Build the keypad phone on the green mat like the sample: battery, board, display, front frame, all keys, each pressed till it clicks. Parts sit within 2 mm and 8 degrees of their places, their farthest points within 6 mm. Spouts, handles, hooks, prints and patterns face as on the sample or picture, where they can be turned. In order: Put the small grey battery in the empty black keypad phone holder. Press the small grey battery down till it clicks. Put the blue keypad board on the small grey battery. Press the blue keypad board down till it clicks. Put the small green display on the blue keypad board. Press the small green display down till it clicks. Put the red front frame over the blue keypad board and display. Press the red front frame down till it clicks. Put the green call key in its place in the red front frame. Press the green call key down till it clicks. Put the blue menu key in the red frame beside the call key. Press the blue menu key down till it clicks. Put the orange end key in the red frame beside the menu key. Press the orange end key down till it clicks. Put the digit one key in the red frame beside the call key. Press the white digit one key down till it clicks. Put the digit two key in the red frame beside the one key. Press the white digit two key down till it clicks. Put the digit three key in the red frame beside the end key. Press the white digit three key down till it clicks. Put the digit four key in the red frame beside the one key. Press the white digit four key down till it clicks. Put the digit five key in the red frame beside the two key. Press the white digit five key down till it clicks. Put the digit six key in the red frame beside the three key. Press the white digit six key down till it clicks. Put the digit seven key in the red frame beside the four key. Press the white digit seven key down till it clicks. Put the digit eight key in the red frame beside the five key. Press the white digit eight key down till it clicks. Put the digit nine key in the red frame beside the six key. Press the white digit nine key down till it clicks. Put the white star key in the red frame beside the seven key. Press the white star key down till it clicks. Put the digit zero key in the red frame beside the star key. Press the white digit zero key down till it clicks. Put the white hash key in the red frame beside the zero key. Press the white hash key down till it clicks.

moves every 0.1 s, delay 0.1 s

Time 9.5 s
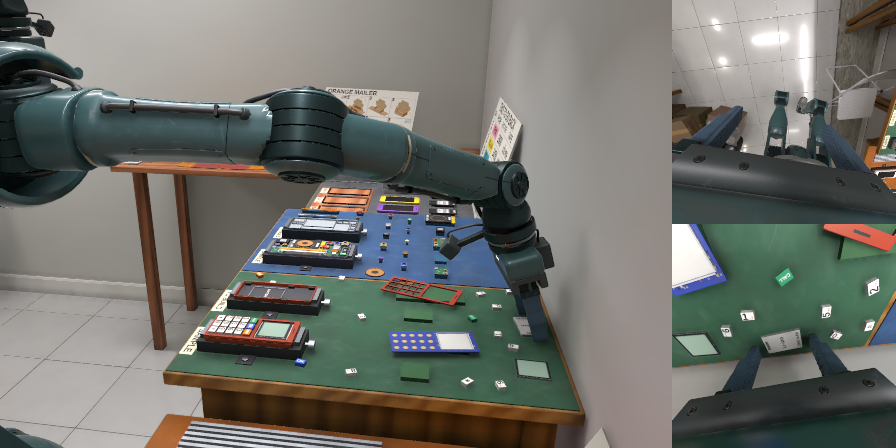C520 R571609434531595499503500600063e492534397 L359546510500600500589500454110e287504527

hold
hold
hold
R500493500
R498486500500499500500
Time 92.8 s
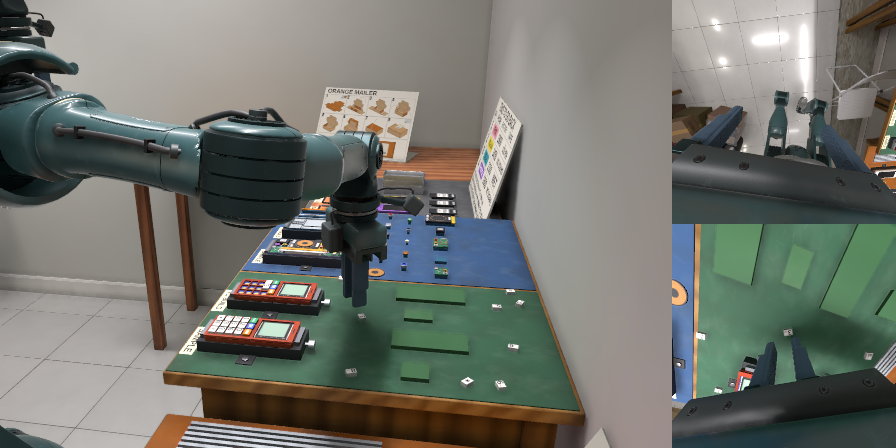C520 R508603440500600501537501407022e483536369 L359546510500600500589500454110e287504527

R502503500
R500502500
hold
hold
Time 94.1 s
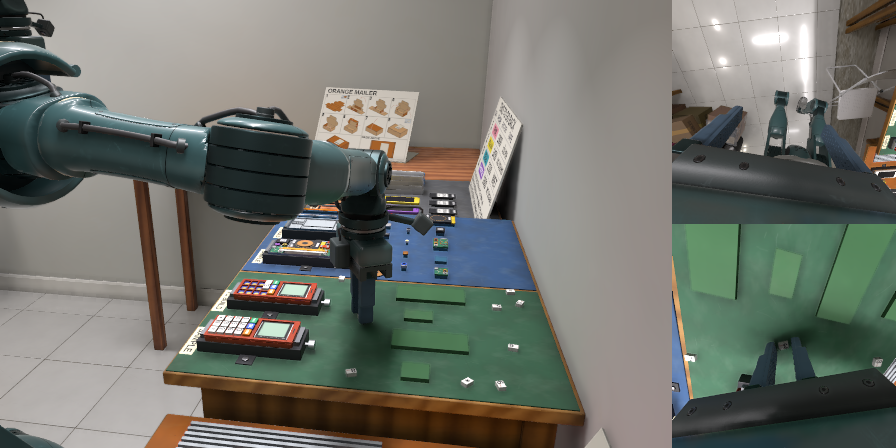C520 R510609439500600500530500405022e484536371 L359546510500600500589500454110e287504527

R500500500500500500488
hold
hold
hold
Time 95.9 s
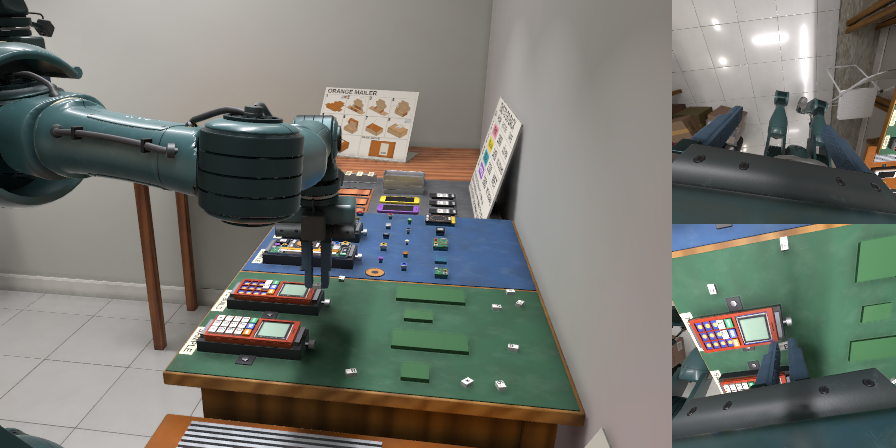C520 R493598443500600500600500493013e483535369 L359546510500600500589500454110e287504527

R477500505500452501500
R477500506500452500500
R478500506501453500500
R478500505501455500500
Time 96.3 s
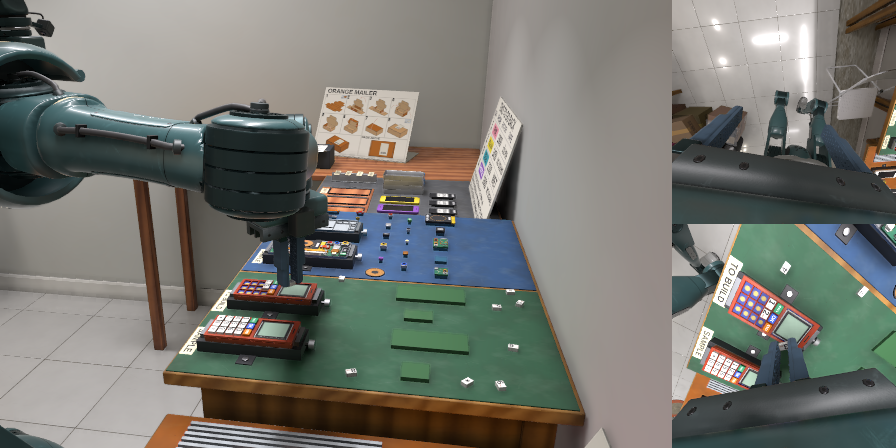C520 R482598446500600500573500568013e484534371 L359546510500600500589500454110e287504527

R481500504500462500500
R485501503499470500500
R491503502500480501500
R496505501500489501500
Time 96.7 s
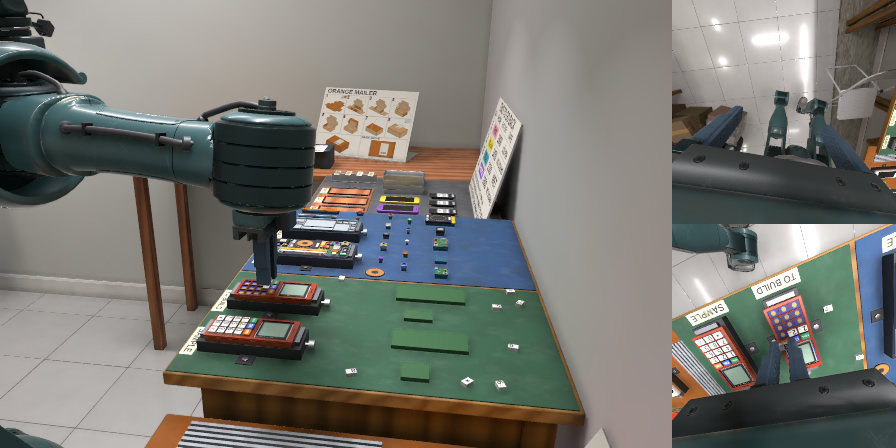C520 R474598447500600500524500597013e485534373 L359546510500600500589500454110e287504527

R498505500500496500500
hold
R500501500
R500501500
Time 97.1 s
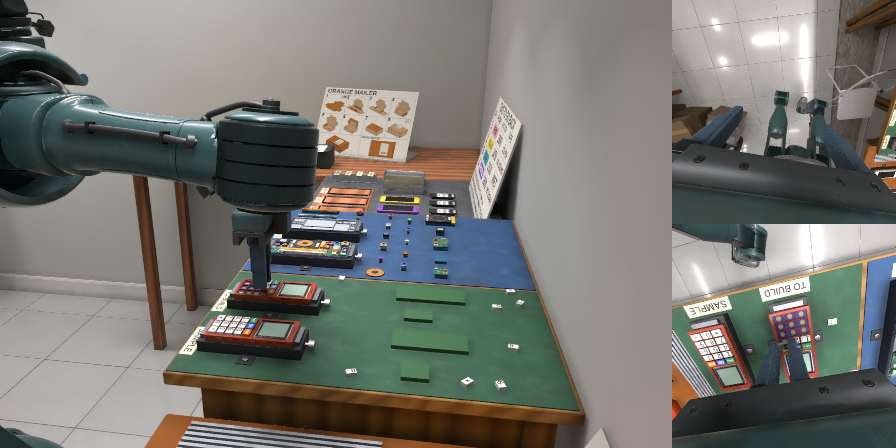C520 R472600448500600500514500599013e485534374 L359546510500600500589500454110e287504527

R500501500
hold
hold
R501502500
R501503500500501500500
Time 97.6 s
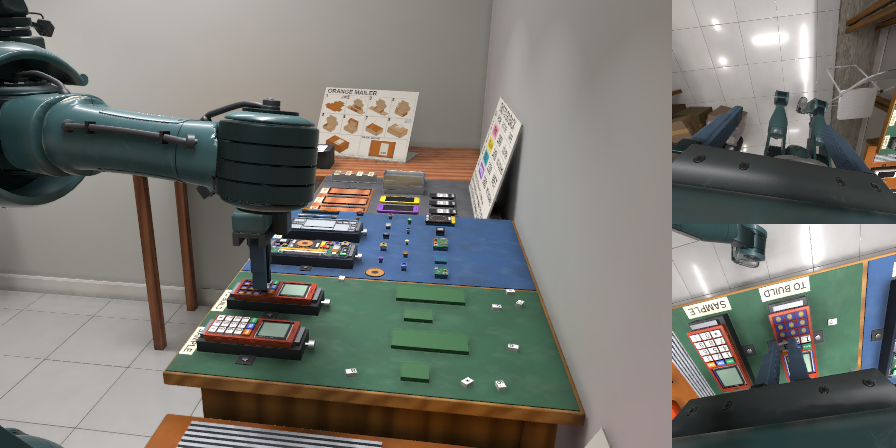C520 R472600448500600500514500599013e485534374 L359546510500600500589500454110e287504527

R500504500
R500504500
R501503500
R500502500500500500504
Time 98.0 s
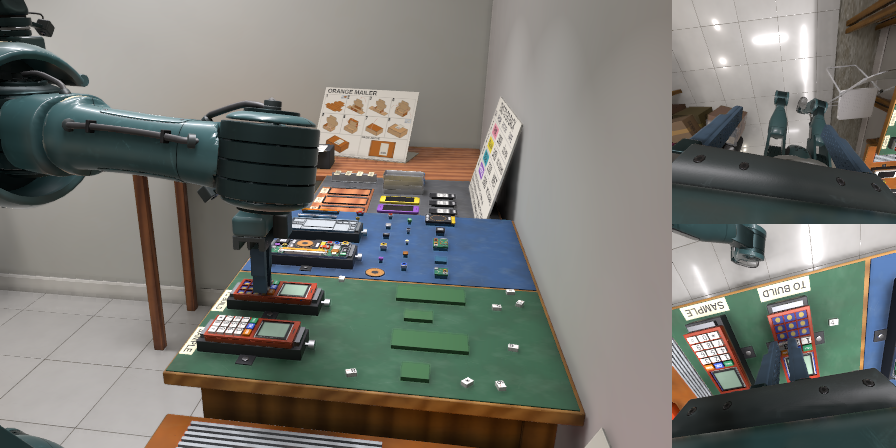C520 R473602448500600500515500599013e485535374 L359546510500600500589500454110e287504527

hold
R500501500
hold
R500500500
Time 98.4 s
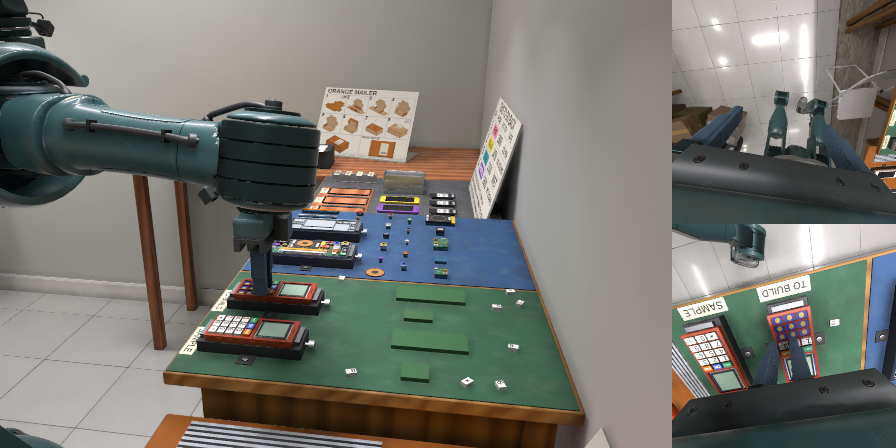C520 R473603448500600500515500599017e486535374 L359546510500600500589500454110e287504527

R500498500
R500496500500500500491
hold
hold
hold
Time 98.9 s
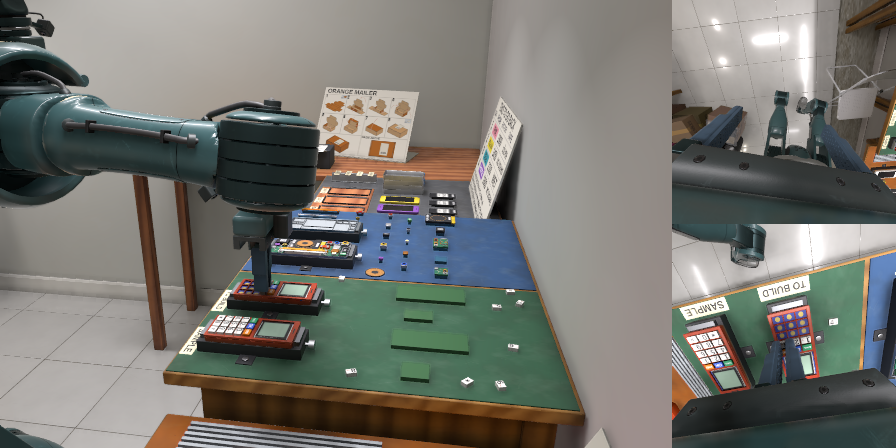C520 R473602448500600500515500599005e485534374 L359546510500600500589500454110e287504527

hold
R500502500
R501505499
R501507499
R501508499
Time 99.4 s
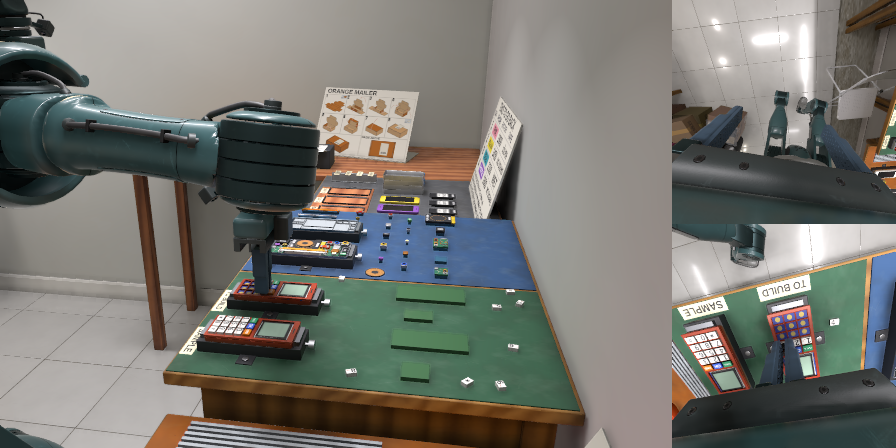C520 R473603448500600500515500599005e485535374 L359546510500600500589500454110e287504527

R501510499
R501511499
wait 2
R500505499
R500499501499499501500
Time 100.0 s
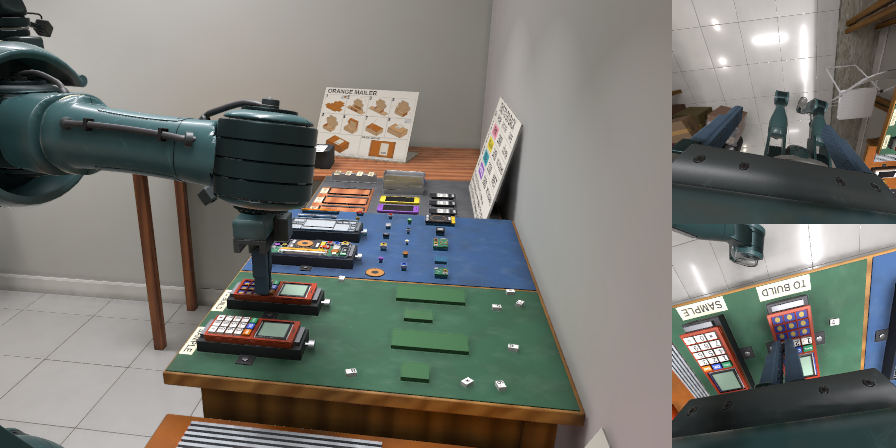C520 R473603448500600501515499599005e485534374 L359546510500600500589500454110e287504527

R500493504500493500500
R501489507500484499513
R501493511500474499500
R502498517500465499500
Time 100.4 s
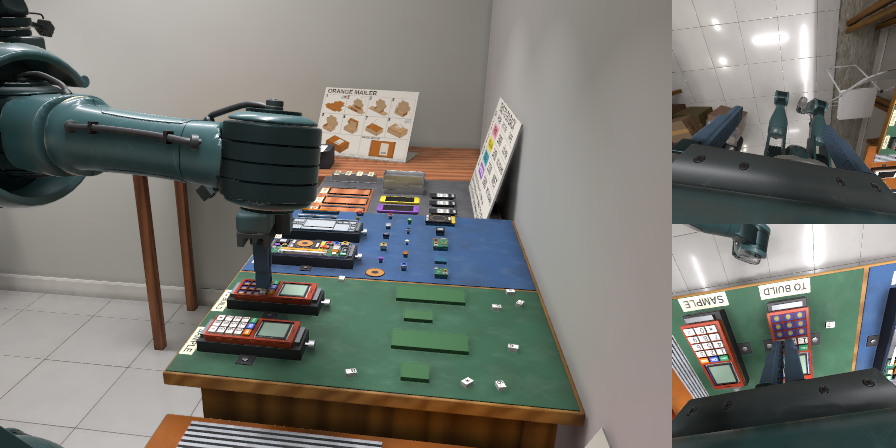C520 R473600449500600500503500600006e486535375 L359546510500600500589500454110e287504527

R502500520501457498500
R502500522501454498500
R502500523502453497500
R502501523503454497500
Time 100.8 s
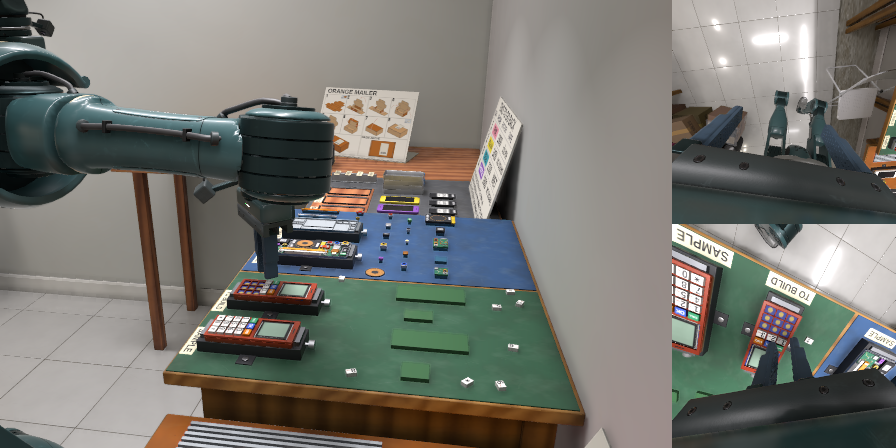C520 R474600458502600502445500583018e489535384 L359546510500600500589500454110e287504527

R502506521503457498500e504499514
R501511517502464499500e504500512
R501512512502475499500e502502510
R500509507502485499500e501502505
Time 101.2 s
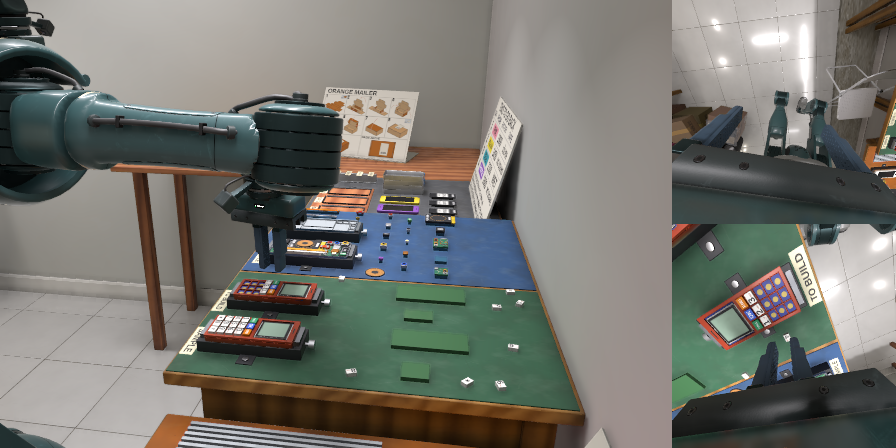C520 R474602467502600507406499534018e491535390 L359546510500600500589500454110e287504527

R500505503501493500500
R500503500500498500500
R500502500
R500502500
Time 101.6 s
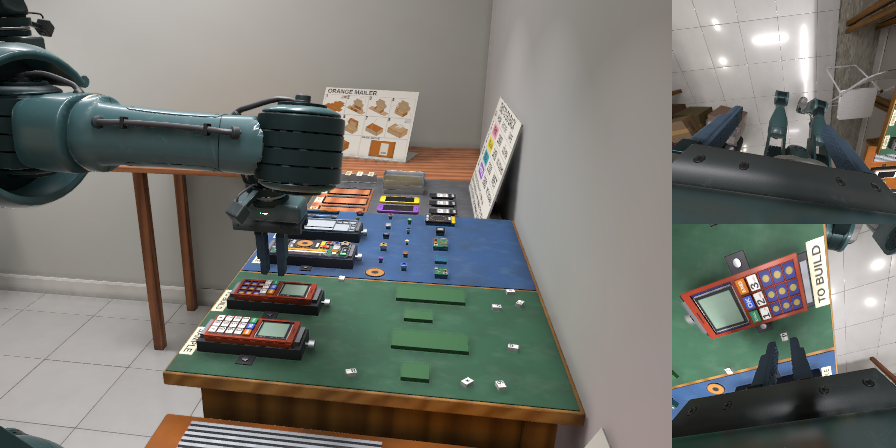C520 R474605469502600509402500521018e491536392 L359546510500600500589500454110e287504527

hold
hold
hold
R499502500
R498504500500499500500
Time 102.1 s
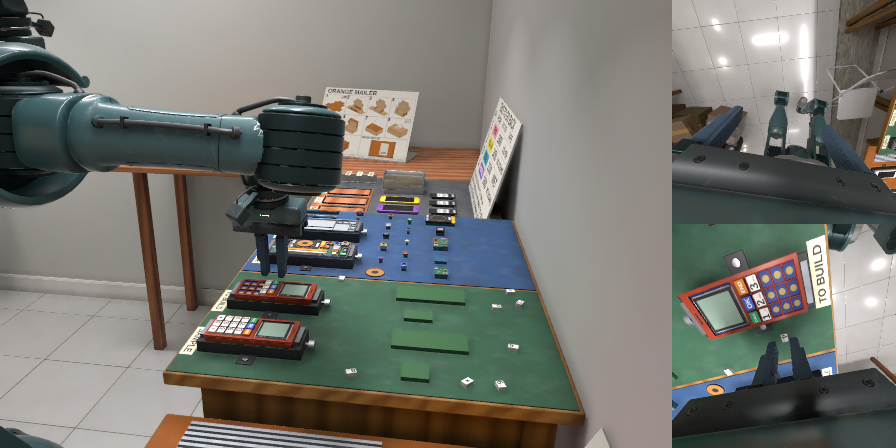C520 R474606469502600509402500521018e491536392 L359546510500600500589500454110e287504527

R498506499
R499507499500499500500
R499506500
R500504500
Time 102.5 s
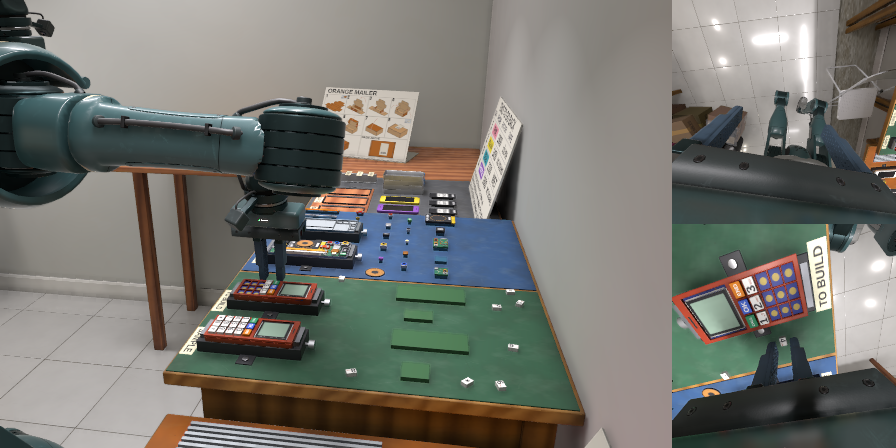C520 R474608468502600509402500520018e491536392 L359546510500600500589500454110e287504527

hold
hold
R500500500500500500490
hold
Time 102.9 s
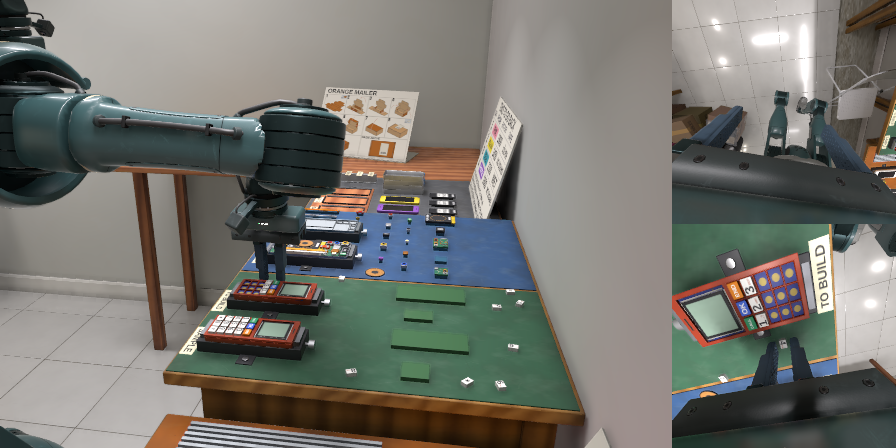C520 R474609468502600509402500519018e491537392 L359546510500600500589500454110e287504527

hold
hold
hold
hold
R500494499500505500500
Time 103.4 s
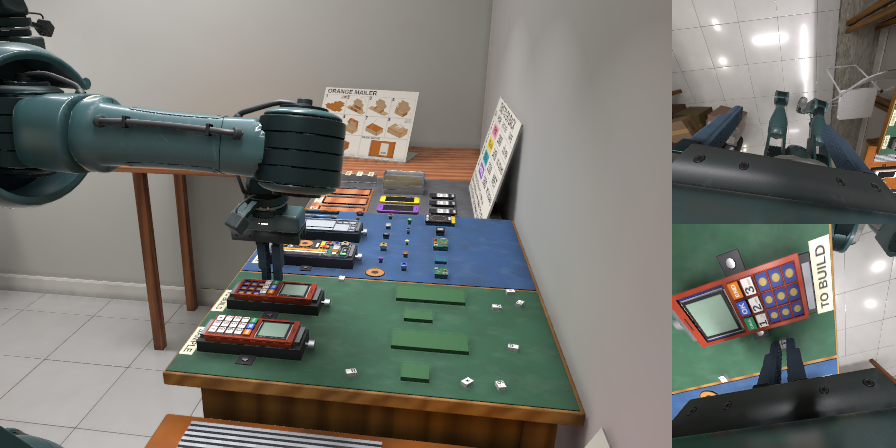C520 R474609468502600509402500519009e491537392 L359546510500600500589500454110e287504527

R500487498500511500500
R500481497499519501500
R500478496498528501500
R500484494497537501500
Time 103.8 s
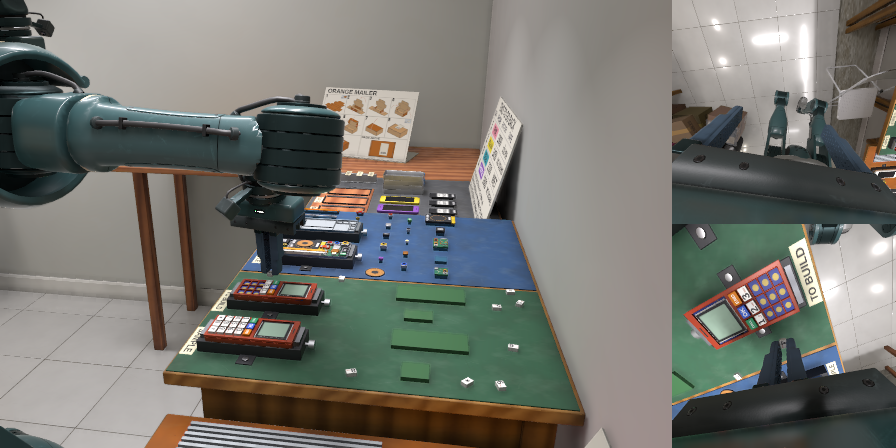C520 R474603467502600507409499540009e491536391 L359546510500600500589500454110e287504527

R499492493497543502500
R498498493498545503500
R498500493498546503500
R498500493499547503500
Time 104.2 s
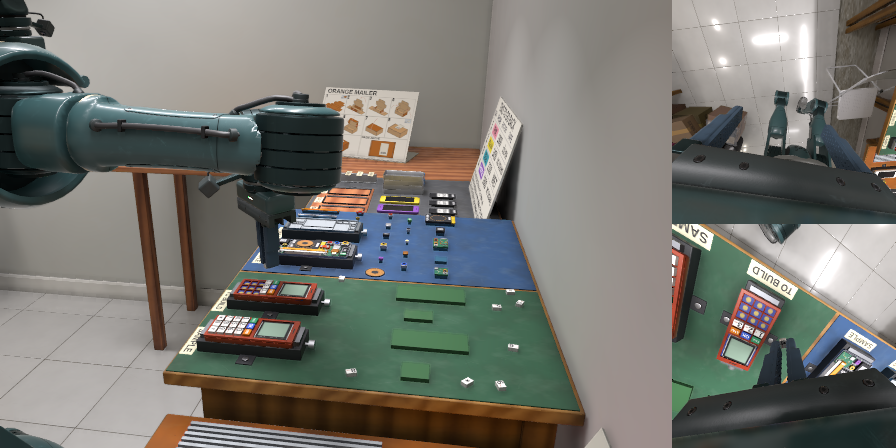C520 R473599464502600502452500588009e491535391 L359546510500600500589500454110e287504527

R498500494500546502500e499497496
R498501494500545501500
R499500494500545500500
R500500494499546500500
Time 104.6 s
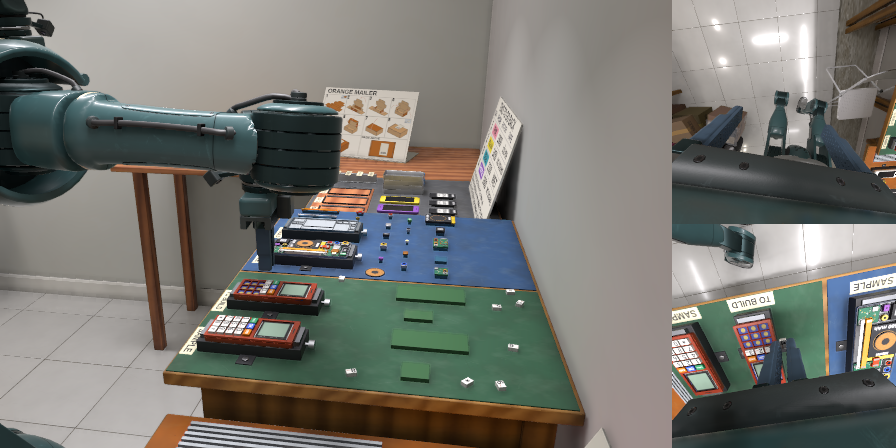C520 R472599462500600500510500599009e491535389 L359546510500600500589500454110e287504527

R500500494499546499500
R499500493499546498500
R499500493498547498500
R499500493497546499500
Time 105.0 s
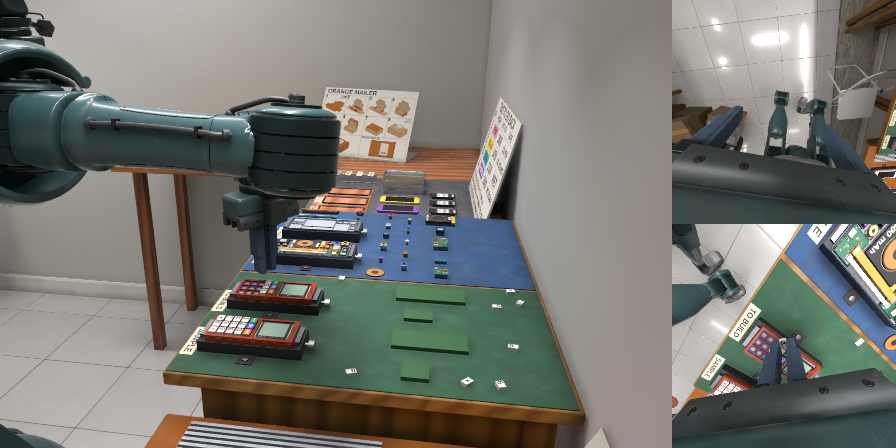C520 R472599459502600498578500563009e490535387 L359546510500600500589500454110e287504527

R498500493497545499500
R498500493497540499500
R499500494497534500500
R499501497498524500500
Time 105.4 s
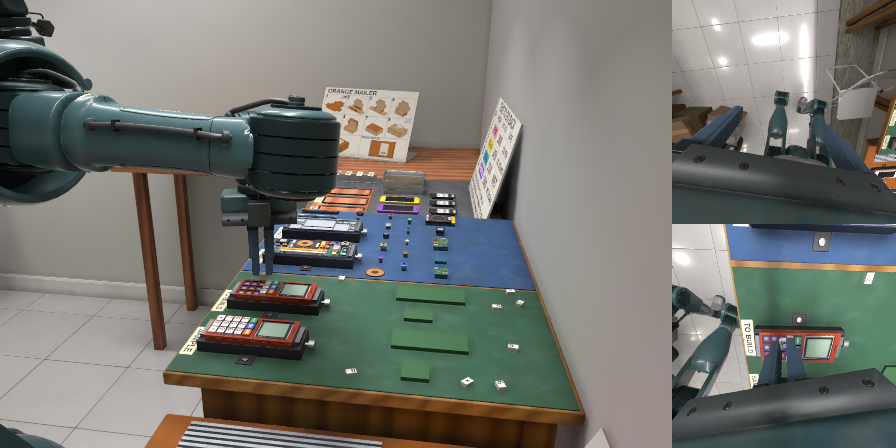C520 R471599456500600493600500505009e490535387 L359546510500600500589500454110e287504527

R499502498499514500500
R499502499500506500500
R500501500500502500500
R500501500
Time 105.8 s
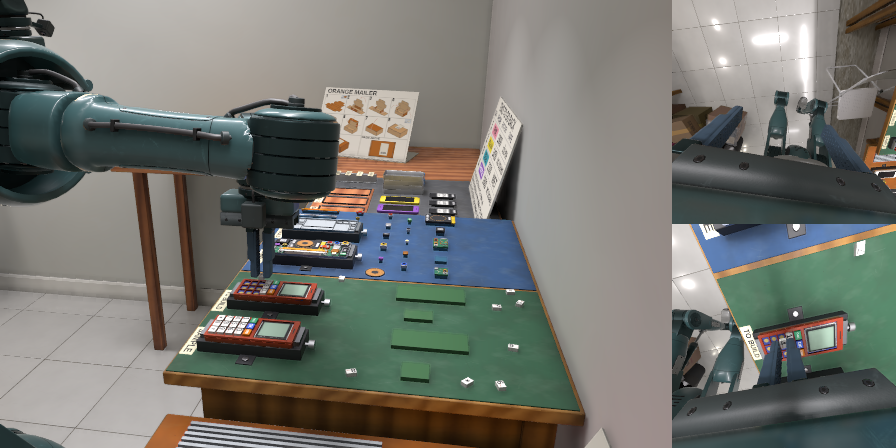C520 R471600455499600492599500485009e490536387 L359546510500600500589500454110e287504527

R500501500
R500501500
hold
hold
R499501501
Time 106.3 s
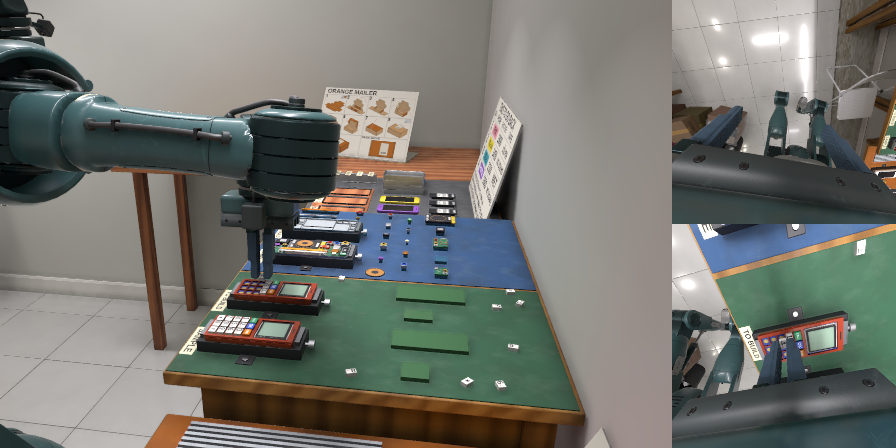C520 R471600455499600491599500485009e490536387 L359546510500600500589500454110e287504527

R498503501500499500500
R499504501
R499504501
R500503500
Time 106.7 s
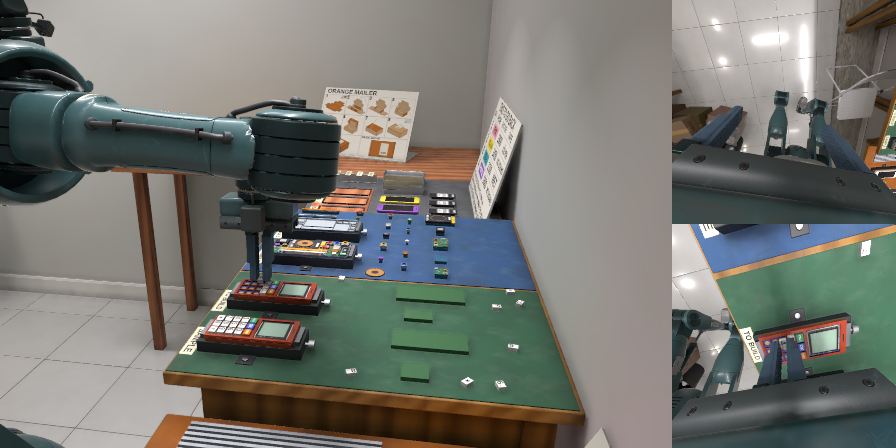C520 R471601455499600491599500486009e490536387 L359546510500600500589500454110e287504527

R500502500500500500505
hold
hold
hold
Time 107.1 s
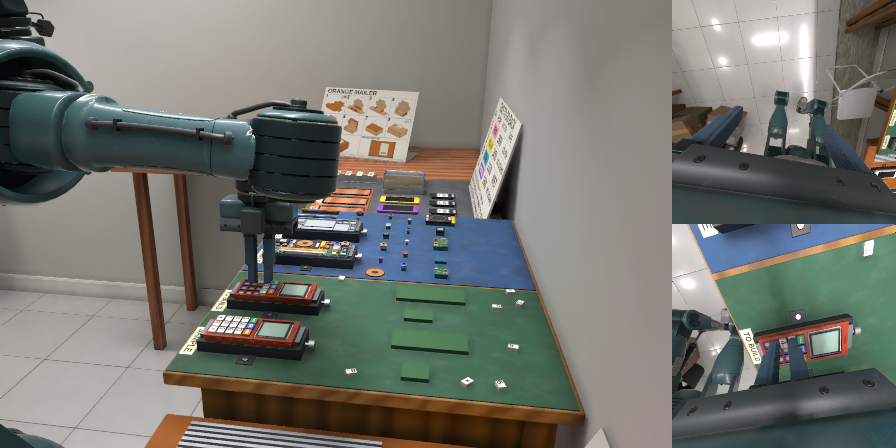C520 R471602455499600491599500486014e490536388 L359546510500600500589500454110e287504527

hold
R500498500
R500496500500500500493
hold
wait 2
